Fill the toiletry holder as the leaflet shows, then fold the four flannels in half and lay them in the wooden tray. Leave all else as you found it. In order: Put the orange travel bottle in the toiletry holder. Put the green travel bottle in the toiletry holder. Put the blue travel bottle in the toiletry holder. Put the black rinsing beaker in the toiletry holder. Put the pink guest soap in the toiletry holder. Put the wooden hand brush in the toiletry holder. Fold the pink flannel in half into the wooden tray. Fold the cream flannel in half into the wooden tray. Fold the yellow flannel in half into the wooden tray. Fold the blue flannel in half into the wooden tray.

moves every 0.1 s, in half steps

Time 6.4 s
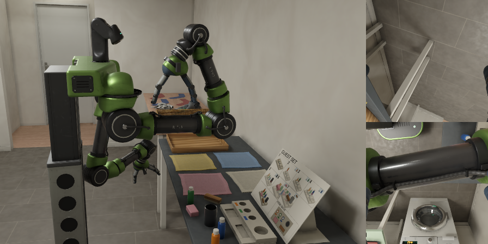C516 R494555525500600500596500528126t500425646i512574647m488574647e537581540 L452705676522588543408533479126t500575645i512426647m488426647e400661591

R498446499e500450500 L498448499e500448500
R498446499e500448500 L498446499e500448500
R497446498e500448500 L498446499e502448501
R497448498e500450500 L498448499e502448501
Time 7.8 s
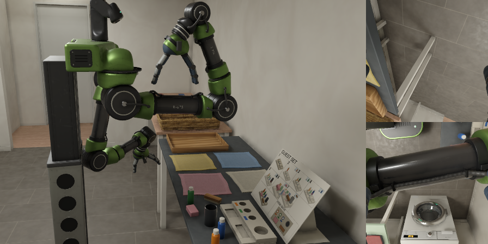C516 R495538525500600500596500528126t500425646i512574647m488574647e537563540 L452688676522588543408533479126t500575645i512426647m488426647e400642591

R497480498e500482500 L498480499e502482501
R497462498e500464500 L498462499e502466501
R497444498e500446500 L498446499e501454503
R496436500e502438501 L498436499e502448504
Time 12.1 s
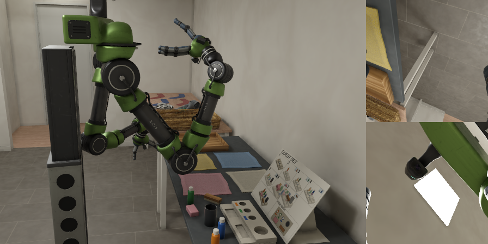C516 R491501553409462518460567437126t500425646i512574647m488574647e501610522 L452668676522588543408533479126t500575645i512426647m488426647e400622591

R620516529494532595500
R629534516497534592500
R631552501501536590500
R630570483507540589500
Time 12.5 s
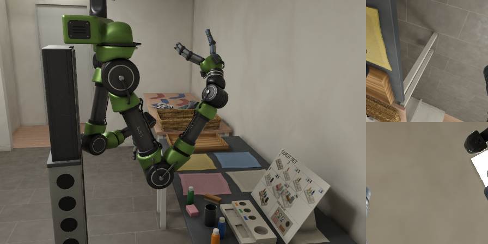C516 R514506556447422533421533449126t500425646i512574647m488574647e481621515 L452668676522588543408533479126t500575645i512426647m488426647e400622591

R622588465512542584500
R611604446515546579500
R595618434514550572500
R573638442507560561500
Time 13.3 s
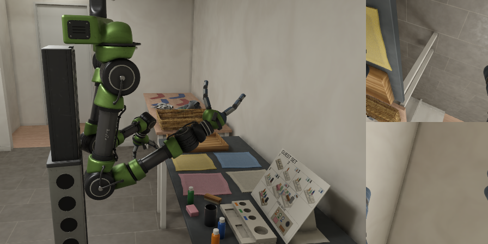C516 R541551548532416544405474519126t500425646i512574647m488574647e431625500 L452668676522588543408533479126t500575645i512426647m488426647e400622591

R520652491433576525500
R538610469445568525500
R551594459453562530500
R552598457454558537500
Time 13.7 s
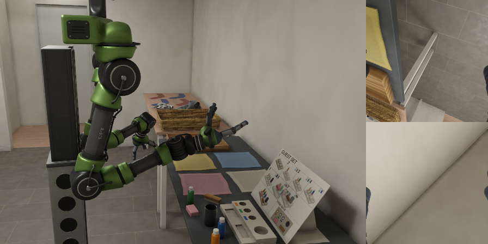C516 R548576544567445549431476568126t500425646i512574647m488574647e421622494 L451668676522588543408533479126t500575645i512426647m488426647e400622591

R548610457451552545500
R536624456449546553500
R525636459449538560500
R511642462449532565500
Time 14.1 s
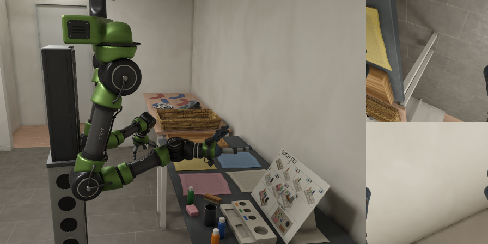C516 R555598536590482539458482589126t500425646i512574647m488574647e421621493 L451668676522588543408533479126t500575645i512426647m488426647e400622591

R505636465452524567500
R499622471456516567500
R499606476459508566500
R495592481461502563500
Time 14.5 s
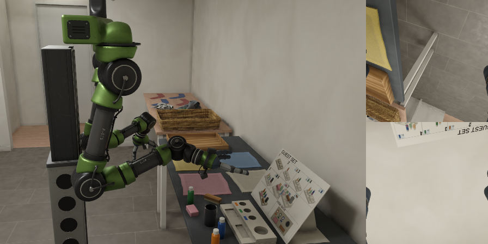C516 R555617531593521530471491595126t500425646i512574647m488574647e423622493 L451668676522588543408533479126t500575645i512426647m488426647e400622591

R494578480459498559500
R491568476458494557500
R489556472460492553500
R486550470461488551500
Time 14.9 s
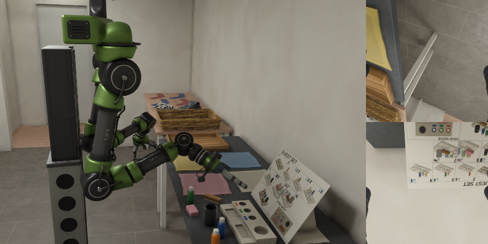C516 R553632527577560522469505595126t500425646i512574647m488574647e429624497 L451668676522588543408533479126t500575645i512426647m488426647e400622591

R480544471465486549500
R478538475466484547500
R475532475470482545500
R474526477473480544500
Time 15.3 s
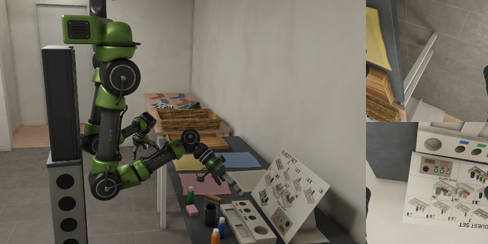C516 R549639523555582515458512590126t500425646i512574647m488574647e435625501 L452668676522588543408533479126t500575645i512426647m488426647e400622591

R471520478477478542500
R472516481478476540500
R471512482480476537500
R473508483481478535500
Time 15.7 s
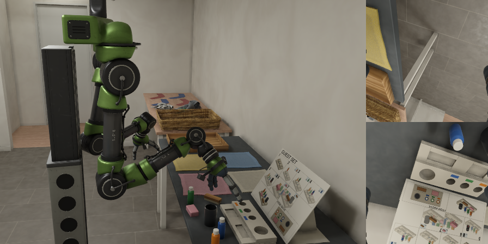C516 R544642519533594510443511582126t500425646i512574647m488574647e440626503 L452668676522588543408533479126t500575645i512426647m488426647e400622591

R474504484485478533500
R476502485487478529500
R478500486489478526500
R480498487491480523500
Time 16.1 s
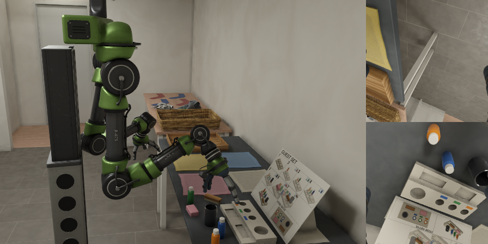C516 R540643517515599505432507573126t500425646i512574647m488574647e444627505 L452668676522588543408533479126t500575645i512426647m488426647e400622591

R482498487490482520500
R486496489491484518500
R487496490492486516500
R488496493494488513500
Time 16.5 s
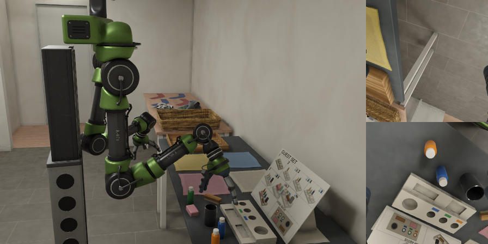C516 R537643515505600501425503566126t500425646i512574647m488574647e447627506 L452668676522588543408533479126t500575645i512426647m488426647e400622591

R490498494496490510500
R491498495498494508500
R495498497500496504500
R497498498
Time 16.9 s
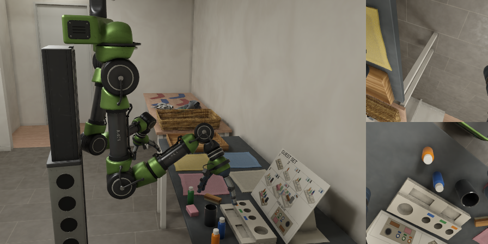C516 R536642514500600500422500563126t500425646i512574647m488574647e448627506 L452668676522588543408533479126t500575645i512426647m488426647e400622591

hold
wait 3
R496498500
hold
hold
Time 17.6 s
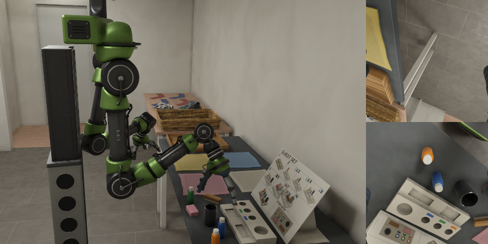C516 R536642514500600500422500563126t500425646i512574647m488574647e448627506 L452668676522588543408533479126t500575645i512426647m488426647e400622591

R498498499
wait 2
R498504499500498500500t500506500i500494500m500494500
R497510501500494500500t500512500i500488500m500488500
R497520501500488500500t500511500i500489500m500489500
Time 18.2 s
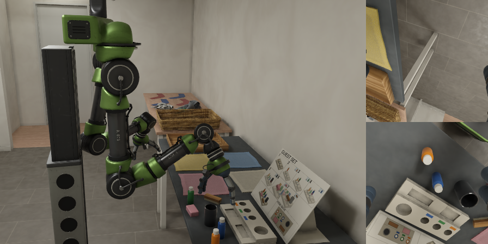C516 R536643514500600500421500561114t500434646i512564647m488564647e448627506 L452668676522588543408533479126t500575645i512426647m488426647e400622591

R499528502500484500500t500511499i500490499m500490499
R499538502500478500500t500511500i500489500m500489500
R501548503500472500500t500511500i500489500m500489500
R501556503500466500500t500512500i500488500m500488500
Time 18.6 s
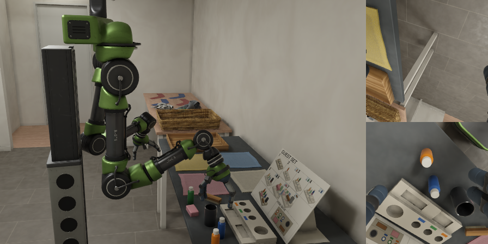C516 R536650515499600500414499550087t500447646i512552647m488552647e444627505 L452668676522588543408533479126t500575645i512426647m488426647e400622591

R500564504500464500500t500502500i500500499m500500499
R501562503501464498500t500508500i500494500m500494500
R498560503501466498500t500503500i500497500m500497500
R499550502501470498500t500504500i500495500m500495500
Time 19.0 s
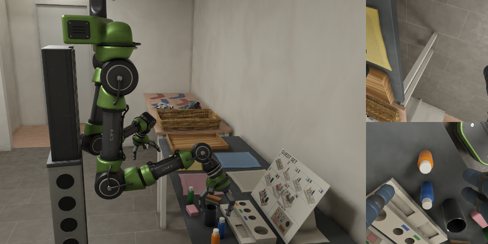C516 R536660515499600500405499531075t500454646i512546647m488546647e439626504 L452668676522588543408533479126t500575645i512426647m488426647e400622591

R499540502501476498500t500507499i500494500m500494500
R499530502500482500500t500520497i500485499m500485499
R500520500498488499500t500505500i500495500m500495500
Rt500494500i500503500m500503500
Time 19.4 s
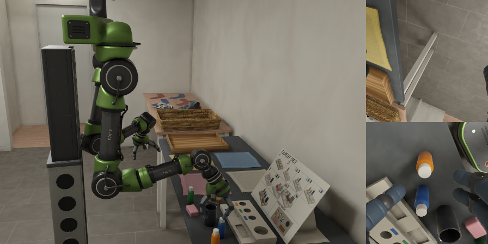C516 R536665516499600500402499522052t500467644i512536646m488536646e436626504 L452668676522588543408533479126t500575645i512426647m488426647e400622591

R500504500t500489501
hold
hold
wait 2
R498504499t500505500i500495500m500495500
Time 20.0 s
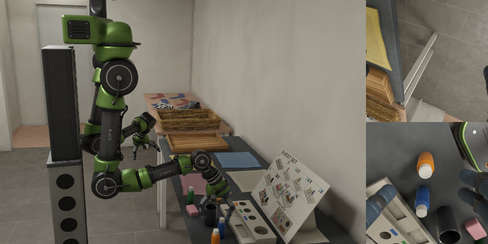C516 R537666516500600499402500521070t500456645i512543646m488543646e436626504 L452668676522588543408533479126t500575645i512426647m488426647e400622591

R500514500
R502528501t500505500i500495500m500495500
R502540501t500505500i500495500m500495500
R503552502i500497500m500497500
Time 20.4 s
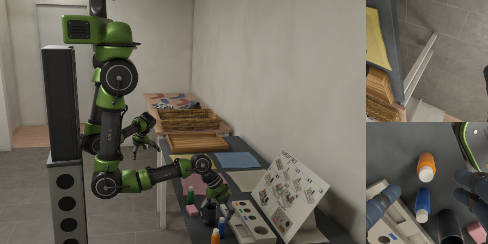C516 R537670516500600499402500521058t500462645i512537646m488537646e436626504 L452668676522588543408533479126t500575645i512426647m488426647e400622591

R503560502t500514498i500490499m500490499
R503564502t500504500i500497500m500497500
R502564501t500498500i500500501m500500501
R500560500i500503501m500503501
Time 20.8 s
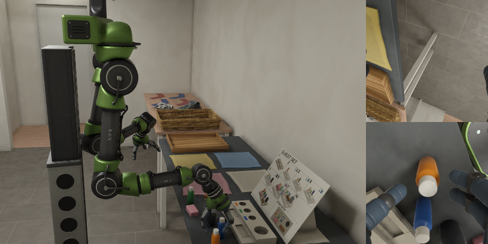C516 R538680516500600499402500521047t500468645i512532647m488532647e436626504 L452668676522588543408533479126t500575645i512426647m488426647e400622591

R498554499i500502500m500502500
R498540499
R498528499
hold
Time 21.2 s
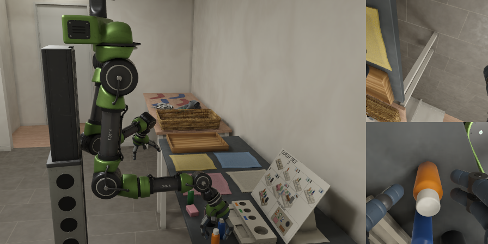C516 R538688516500600499402500521052t500465645i512534647m488534647e436626504 L452668676522588543408533479126t500575645i512426647m488426647e400622591

R499506502
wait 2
R498500499
hold
Rt500505500i500495500m500495500
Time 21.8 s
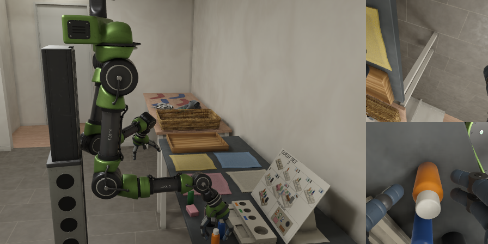C516 R538689516500600499402500521052t500465645i512534647m488534647e436626504 L452668676522588543408533479126t500575645i512426647m488426647e400622591

hold
Ri500495500m500495500
Rt500504500i500495500m500495500
Rt500504500i500495500m500495500
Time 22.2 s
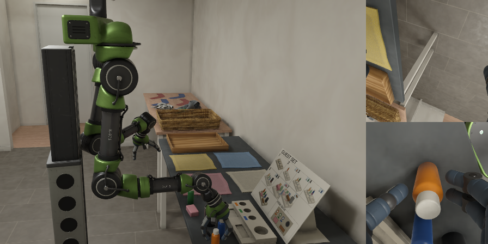C516 R538689516500600499402500521040t500471645i512528647m488528647e436626504 L452668676522588543408533479126t500575645i512426647m488426647e400622591

Rt500504500i500495500m500495500
Rt500504500i500495500m500495500
Rt500504500i500495500m500495500
Rt500504500i500495500m500495500
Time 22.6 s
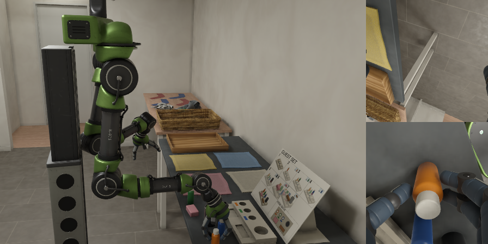C516 R538689516500600499402500521029t500476645i512522647m488522647e436626504 L452668676522588543408533479126t500575645i512426647m488426647e400622591

Rt500504500i500495500m500495500
Rt500504500i500495500m500495500
Rt500499500i500498500m500500499
Rt500504499i500497499m500496499
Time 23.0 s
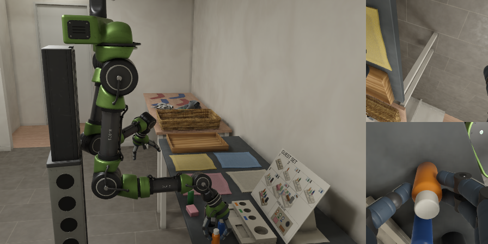C516 R538689516500600499402500521027t500476646i512519647m488520647e436626504 L452668676522588543408533479126t500575645i512426647m488426647e400622591

Rt500510497i500494498m500493498
Rt500514496i500491497m500490497
Rt500513496
Ri500489497m500489497
Ri500489496
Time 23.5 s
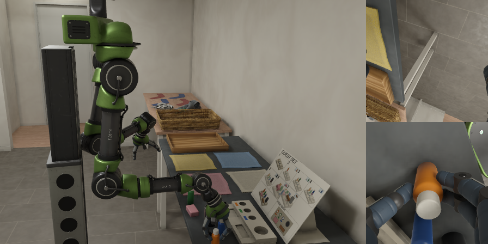C516 R538689516500600499402500521023t500479645i512518647m488519647e436626504 L452668676522588543408533479126t500575645i512426647m488426647e400622591

hold
hold
R498492499
R498482499
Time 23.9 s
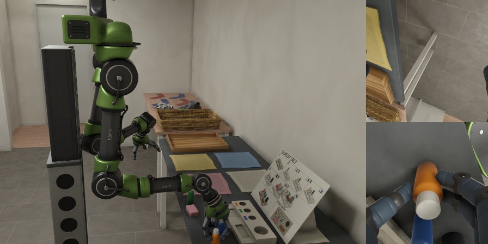C516 R538689516500600499402500521023t500479645i512518647m488519647e436626504 L452668676522588543408533479126t500575645i512426647m488426647e400622591

R498466499
R498454499
R500436500
R498422499
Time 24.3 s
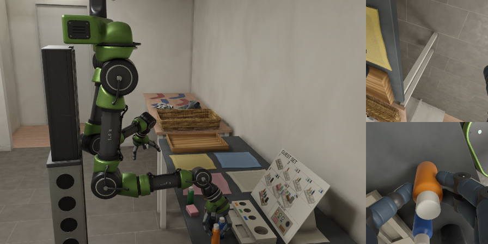C516 R538682516500600500402500521023t500479645i512518647m488519647e436626504 L452668676522588543408533479126t500575645i512426647m488426647e400622591

R500410500
R499404502
R506404513
R513412529
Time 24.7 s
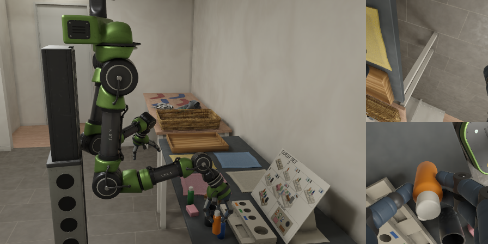C516 R538669516500600499402500521023t500479645i512518647m488519647e437626504 L452668676522588543408533479126t500575645i512426647m488426647e400622591

R529434556
R540462576
R551482592
R553494598
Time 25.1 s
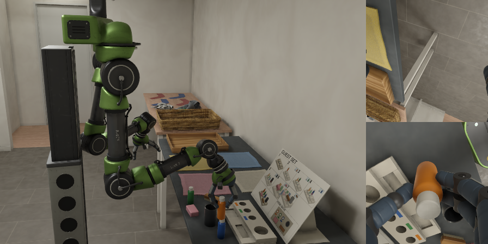C516 R544659528500600499402500521023t500479645i512518647m488519647e448627506 L452668676522588543408533479126t500575645i512426647m488426647e400622591

R553498601
R550498601
R550498601
R552498600503500499500
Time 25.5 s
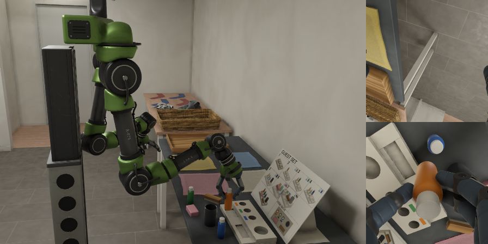C516 R553659545500600499402500521023t500479645i512518647m488519647e462626513 L452668676522588543408533479126t500575645i512426647m488426647e400622591

R553498601
R553498601
R553496601
R552496600
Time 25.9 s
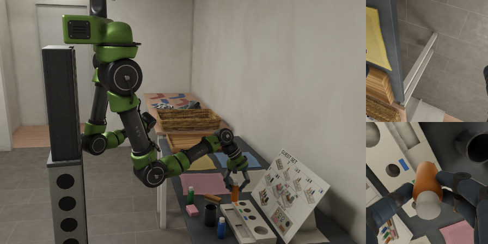C516 R563659562500600500402500521023t500479645i512518647m488519647e474622522 L452668676522588543408533479126t500575645i512426647m488426647e400622591

R552496600
R552498600
R550500594
R548504590
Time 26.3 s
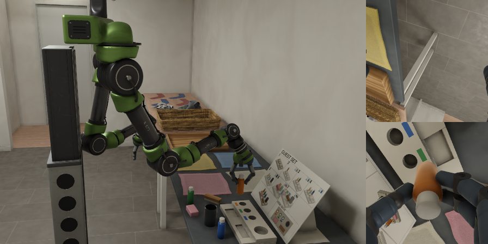C516 R572659579500600500402500521023t500479645i512518647m488519647e486616533 L452668676522588543408533479126t500575645i512426647m488426647e400622591

R538516575
R530532558
R517550537
R509560520
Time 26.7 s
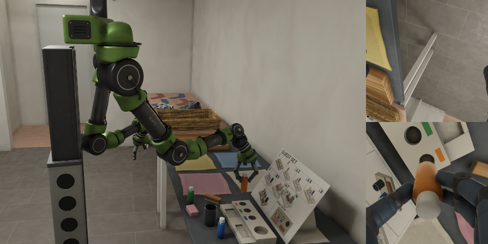C516 R578664590499600500402500521023t500479645i512518647m488519647e493609541 L452668676522588543408533479126t500575645i512426647m488426647e400622591

R503560507
R498556499
R498544499
R497532498
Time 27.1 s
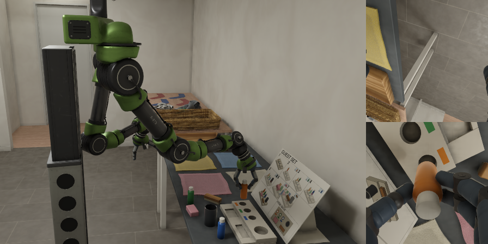C516 R579672591500600500402500521023t500479645i512518647m488519647e494608542 L452668676522588543408533479126t500575645i512426647m488426647e400622591

R498516499
hold
hold
R499498497
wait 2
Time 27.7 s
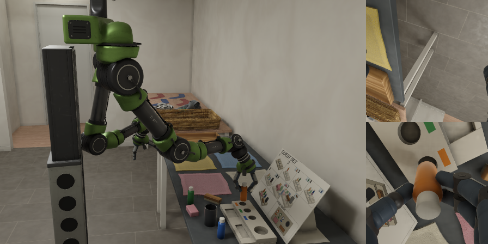C516 R579676591500600500402500521023t500479645i512518647m488519647e494608542 L452668676522588543408533479126t500575645i512426647m488426647e400622591

hold
hold
hold
R499496497
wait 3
R497504498
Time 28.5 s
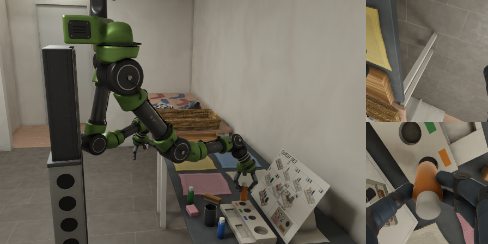C516 R579676591500600500402500521023t500479645i512518647m488519647e494608542 L452668676522588543408533479126t500575645i512426647m488426647e400622591

R496510500
R494516499
R496518500
R497518498
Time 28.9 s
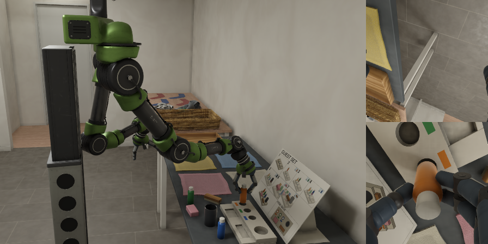C516 R578678591500600500402500521023t500479645i512518647m488519647e494608542 L452668676522588543408533479126t500575645i512426647m488426647e400622591

R497518498
R497516498
R498516499
R498516499
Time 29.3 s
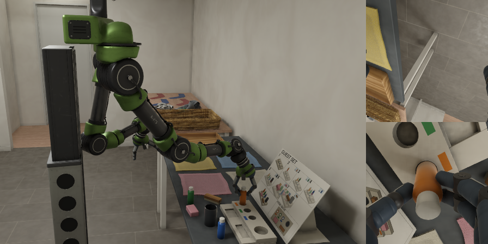C516 R578681591500600500402500521023t500479645i512518647m488519647e494607542 L452668676522588543408533479126t500575645i512426647m488426647e400622591

R498516499
R499516497
R499516497
R499516497
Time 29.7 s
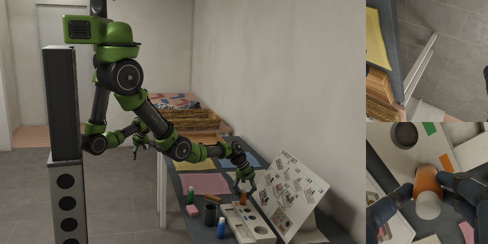C516 R578684591500600500402500521023t500479645i512518647m488519647e495606543 L452668676522588543408533479126t500575645i512426647m488426647e400622591

R497514498
R498508499
hold
hold
hold
